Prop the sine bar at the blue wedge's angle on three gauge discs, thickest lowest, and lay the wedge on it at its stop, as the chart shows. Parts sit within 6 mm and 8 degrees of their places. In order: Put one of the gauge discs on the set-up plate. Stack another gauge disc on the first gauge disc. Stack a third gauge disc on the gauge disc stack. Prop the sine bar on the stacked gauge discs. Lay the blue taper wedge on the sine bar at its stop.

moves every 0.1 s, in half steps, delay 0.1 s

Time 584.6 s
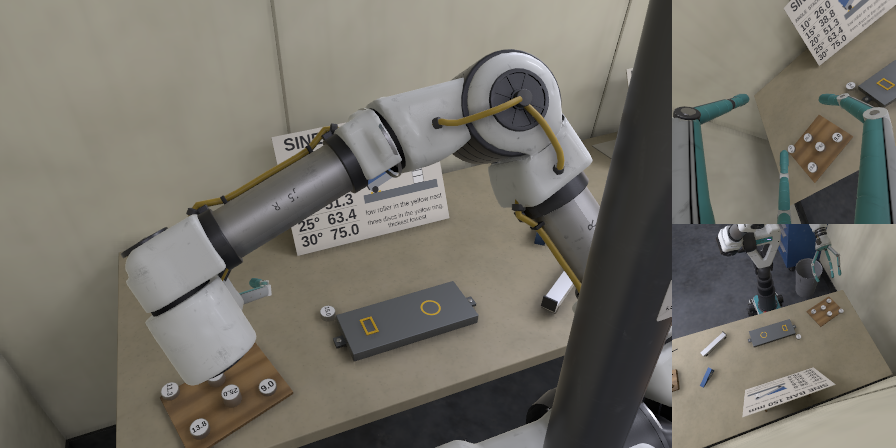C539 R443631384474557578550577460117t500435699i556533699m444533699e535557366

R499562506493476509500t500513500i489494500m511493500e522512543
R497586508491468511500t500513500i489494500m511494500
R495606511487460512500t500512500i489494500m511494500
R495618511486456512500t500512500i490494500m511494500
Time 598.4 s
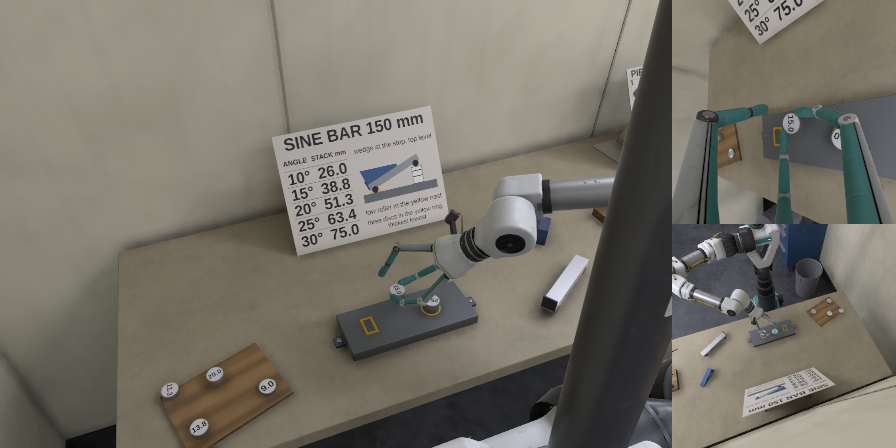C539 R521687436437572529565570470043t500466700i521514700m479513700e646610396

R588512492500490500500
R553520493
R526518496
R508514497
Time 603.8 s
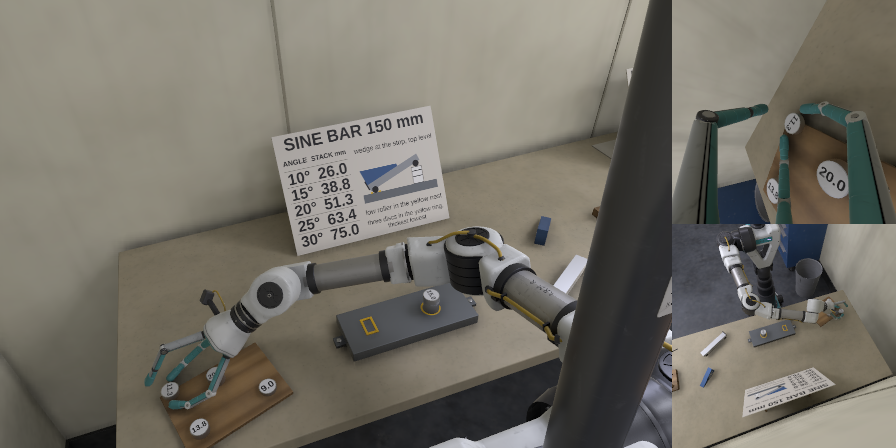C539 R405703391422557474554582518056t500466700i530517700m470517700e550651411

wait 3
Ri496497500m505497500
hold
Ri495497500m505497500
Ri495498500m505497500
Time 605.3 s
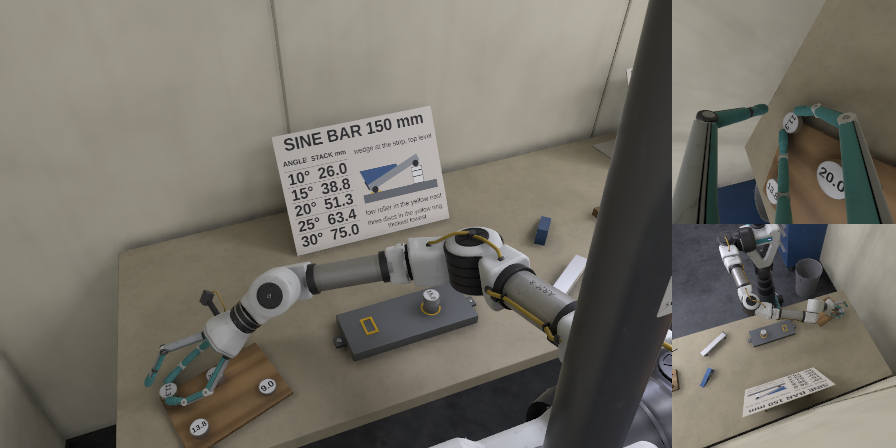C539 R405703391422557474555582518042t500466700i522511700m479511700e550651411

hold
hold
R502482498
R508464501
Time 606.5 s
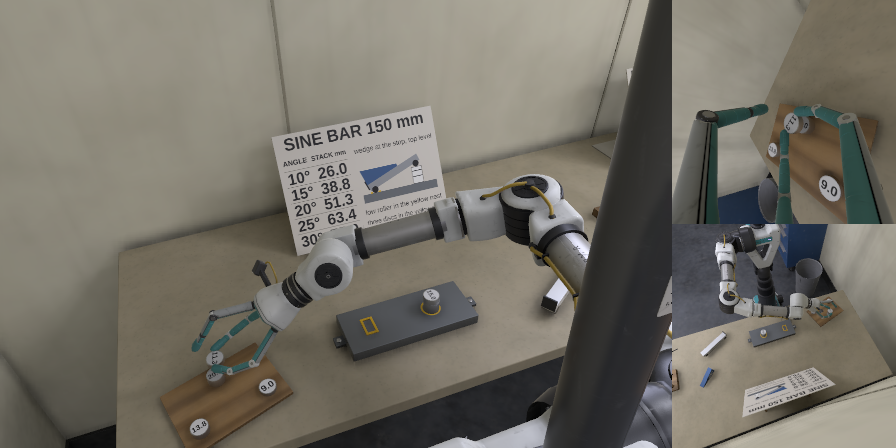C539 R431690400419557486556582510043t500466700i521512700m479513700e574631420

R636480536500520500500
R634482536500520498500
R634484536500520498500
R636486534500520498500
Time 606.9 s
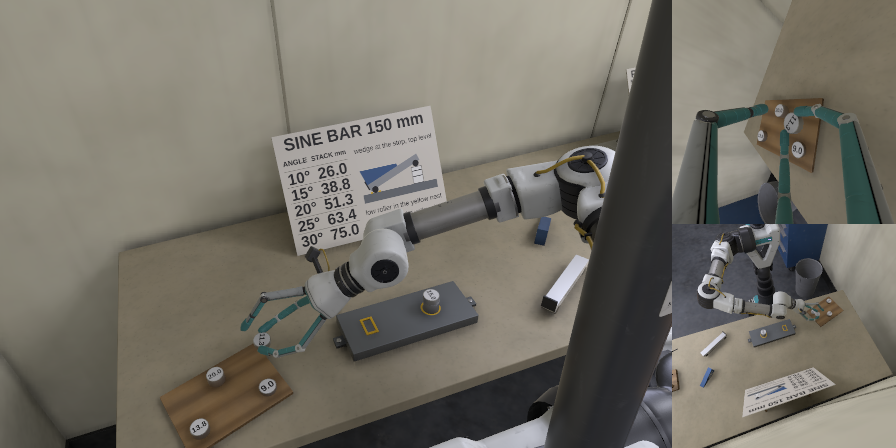C539 R453687407418557495557582504043t500466700i521512700m479513700e594619420

R636488534500520498500e634478461
R636490534500520498500e635488453
R634492534500520498500e638500447
R634494536500520500500e641516436
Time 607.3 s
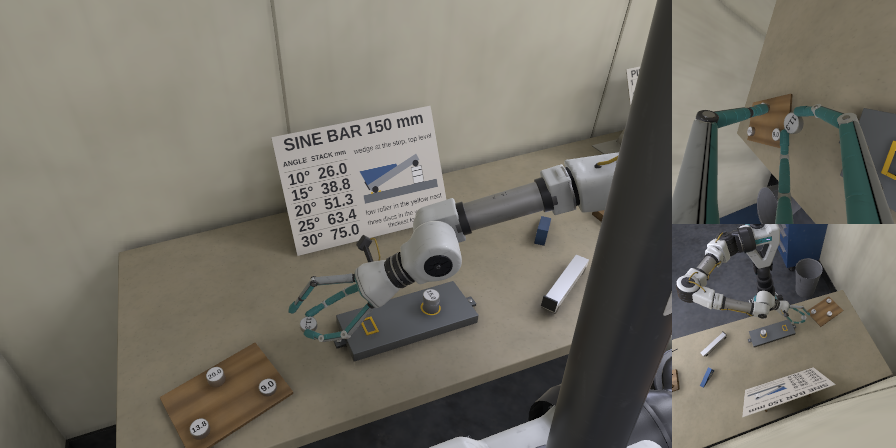C539 R476685414418557505557582497043t500466700i521512700m479513700e615613414

R634496536500520500500e638524429
R634492536500522500500
R634496534500522498500
R634496534500522498500
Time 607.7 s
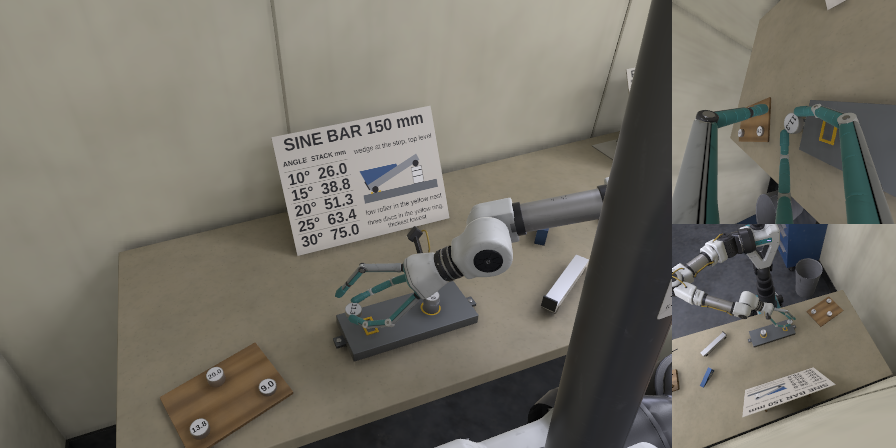C539 R498684422419557514556582491043t500466700i521512700m479513700e638615403

R634498534500520498500e620548391
R632498534500520500500e610544386
R628502535500520500500
R619506532500518500500
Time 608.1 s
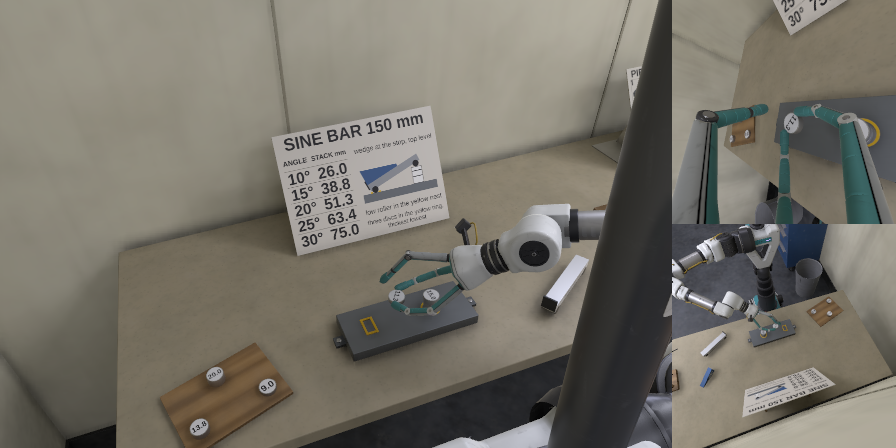C539 R520684429421557524555582484043t500466700i521512700m479513700e657621387

R594512525500516500500
R567514517
R536516509500506500500
R515514504
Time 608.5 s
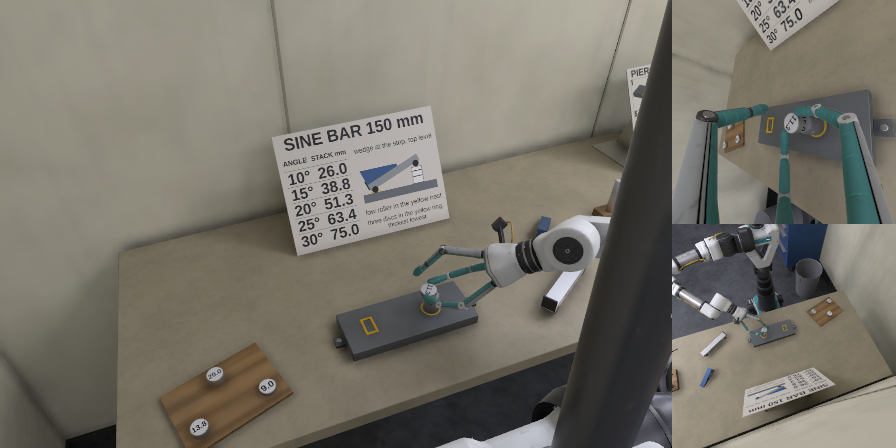C539 R535686433423557530553582480043t500466700i521512700m479513700e667627373

R502508500500502498500
hold
hold
hold
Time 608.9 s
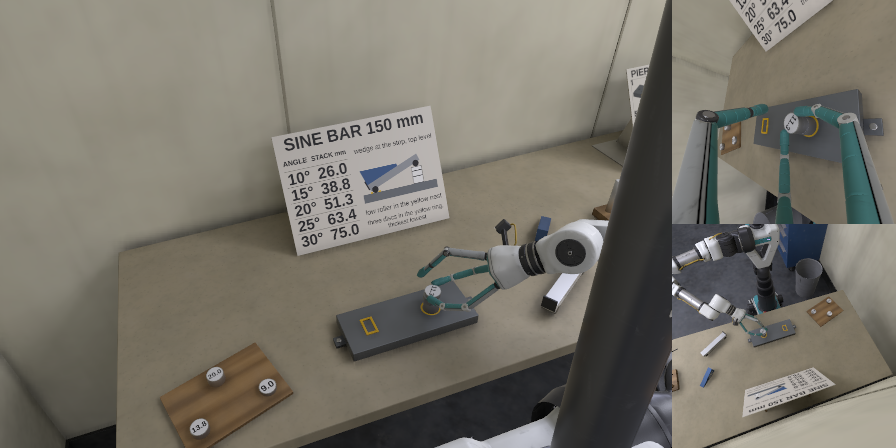C539 R537688434424558530554582479043t500466700i521512700m479513700e668628371

hold
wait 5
Ri496499499m501499500
R497494494i500500501m500500501
R499480496t500499500i501501500m500501500
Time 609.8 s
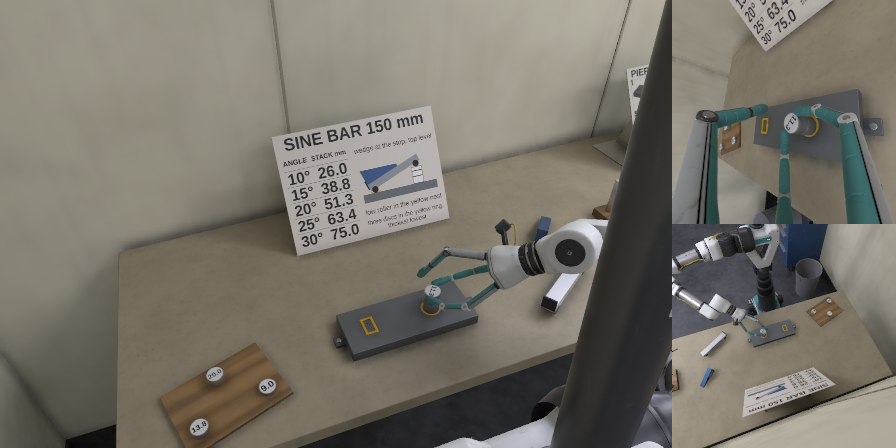C539 R537688434424558530554582479043t500466700i521512700m478513701e668628372

R503462495501502496500t500498500i502501500m500501499
R518454496506508485500t500497500m498501499
R532456496509514475500t500496500i507504499m492504499
R548464499511520464500t500499500i507504499
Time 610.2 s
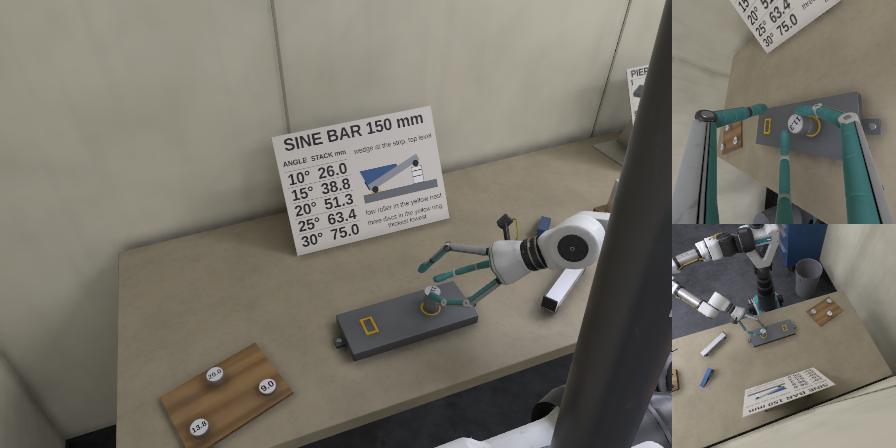C539 R538684434426559532555581479047t500464700i523513701m477514700e669627370

R559470502511522460500t500501500m495502500
R566476507508524456500t500503500i501501500m499500500
R572478508506526455500t500503500
R576482510504526455500
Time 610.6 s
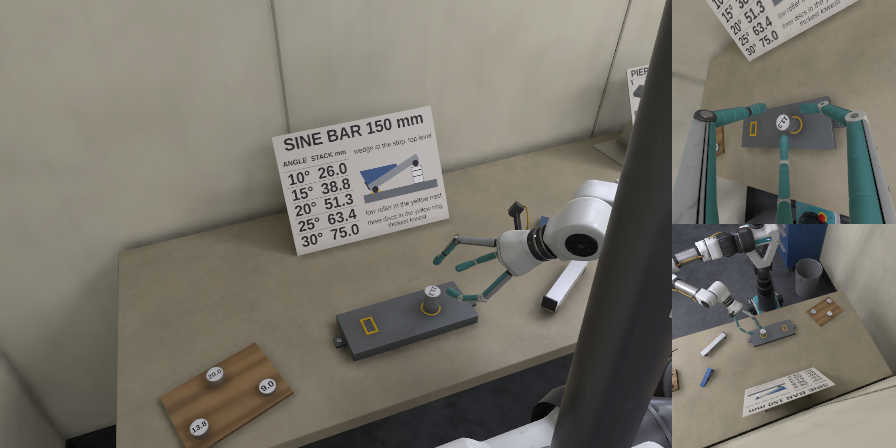C539 R547680435442570542568570477057t500464700i530517700m470517700e670625369

R582484509502526455500
R588488510500524456500t500501500
R594492509498526456500
R603496512496526456500
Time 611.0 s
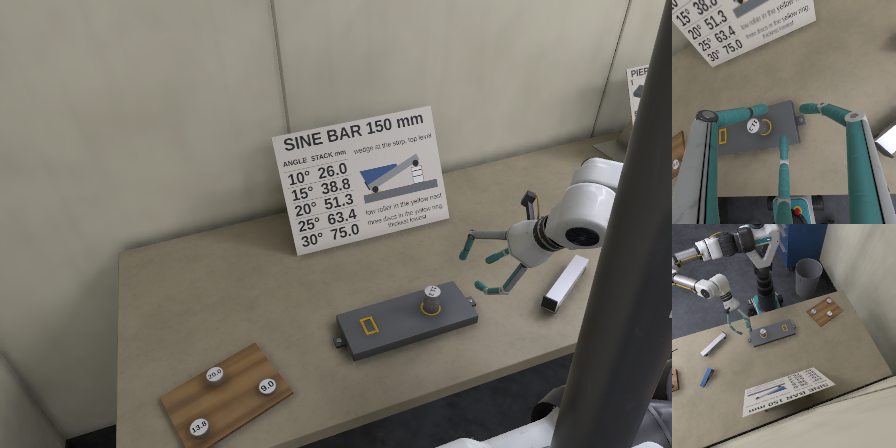C539 R562679437467580550579553467055t500466700i529517700m470517700e669622370

R609500513494528456500e496486503
R617506514494528456500e498490498
R621512516494528456500e503494495
R623520515496528456500
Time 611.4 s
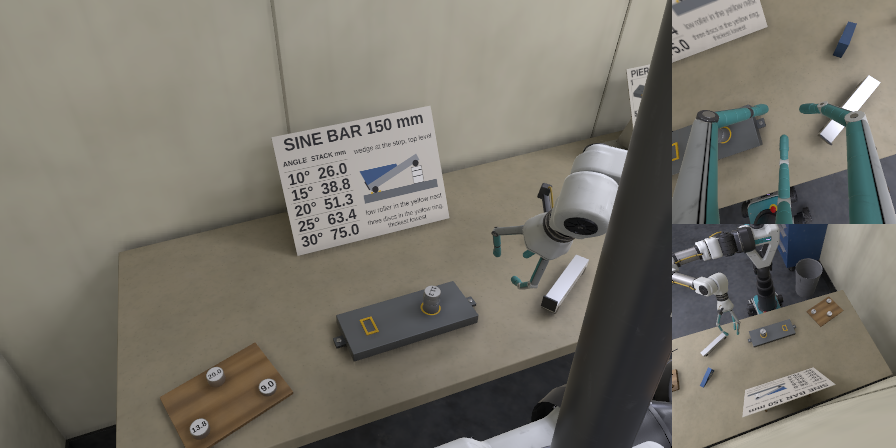C539 R581679440494586551583533455055t500466700i529517700m470517700e668620371

R621528516498528458500
R611538513498528458500
R598546511499526462500
R574548508500520468500
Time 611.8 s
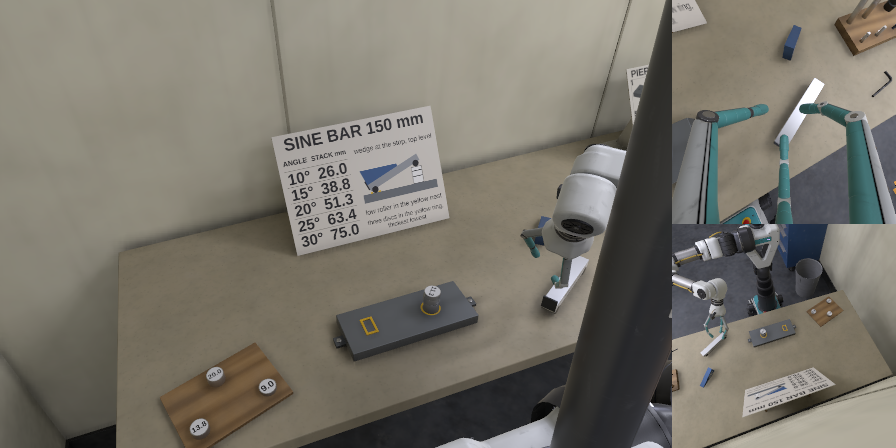C539 R603684443521585548580513442055t500466700i529517700m470517700e668620371

R549548505499512478500
R527536502500506486500
R510524501
R502514498
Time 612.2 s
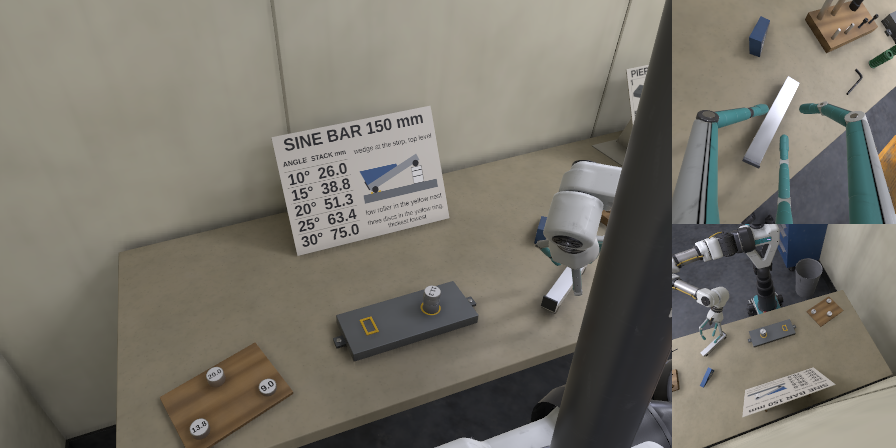C539 R614691444537581545576501435055t500466700i529517700m470517700e666621374

R500504498
R499500496500502500500
hold
hold
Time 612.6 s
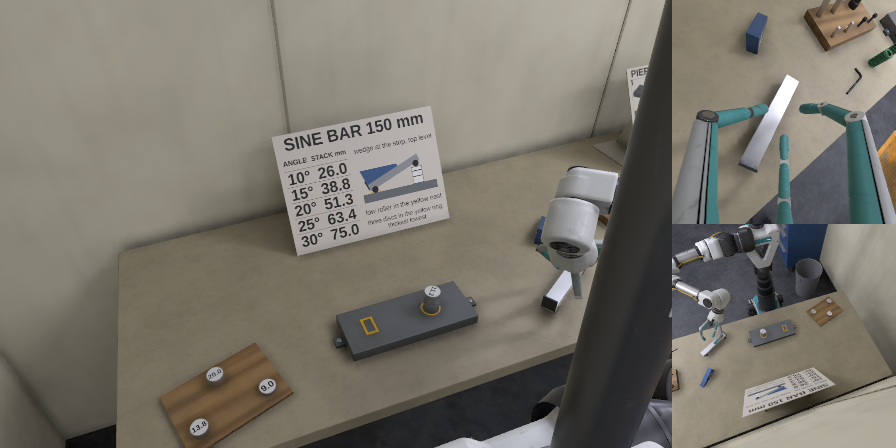C539 R615693444539581545576500434055t500466700i529517700m470517700e666621375

hold
Rt500493501i496498501m504498501
hold
Rt500494500i496498500m504497500
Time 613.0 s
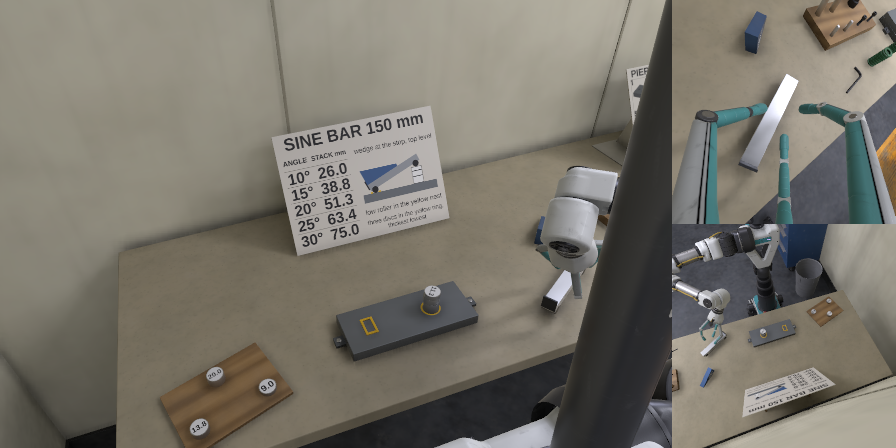C539 R615693444539581544575500434055t500462700i527516700m473516700e666621375

Rt500496499i495497500m505497500
Rt500496499i495497500m505497500
Rt500495500i495497500m505497500
Rt500497500i495497500m505497500
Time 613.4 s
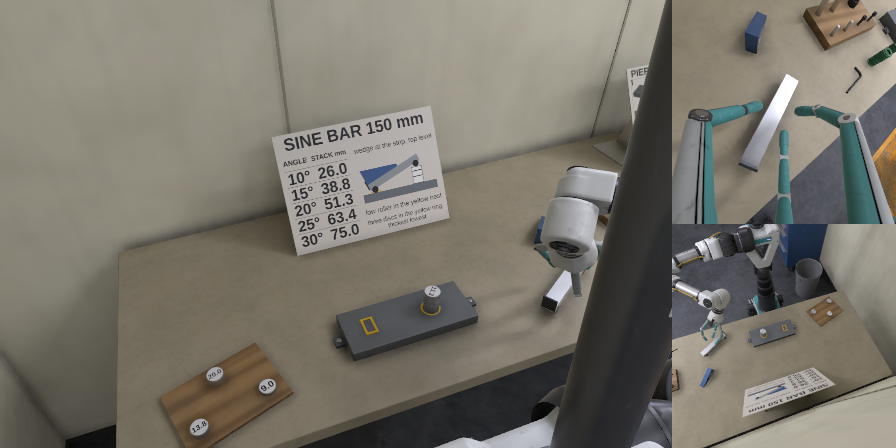C539 R615693444539581544575500434050t500456700i521512700m479512700e666621375

Ri495497499m505497499
Ri494497499m505497499
Rm504498499
hold
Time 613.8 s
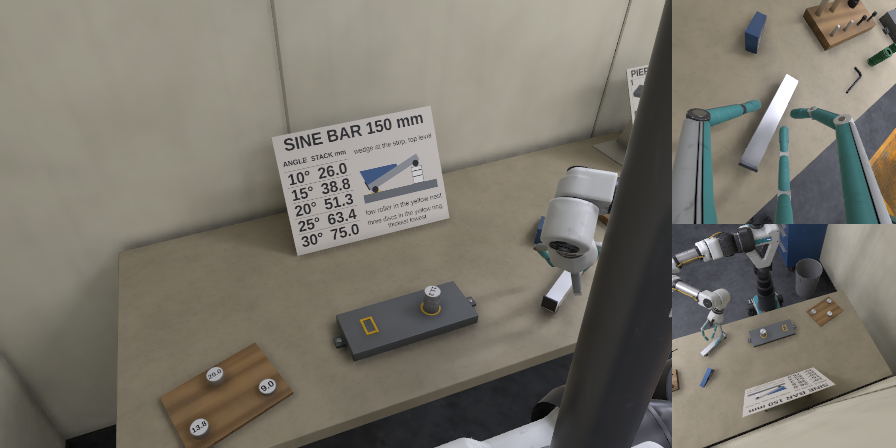C539 R615693444539581544575500434041t500453700i515508700m485509700e666621375

hold
hold
hold
hold
R500496500
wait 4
